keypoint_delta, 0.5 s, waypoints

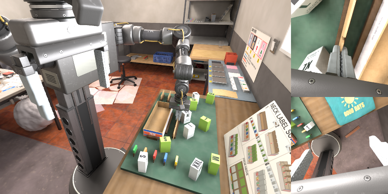R -117 135 241, 0 100 0, -52 0 -85, 110. L 185 580 732, 0 100 0, -95 0 33, 2. Base. Camera 648, -1 51 86, 100 1 0

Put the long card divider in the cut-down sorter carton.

R500500500499500500499500500 L463445512524501493515499496 B500500500
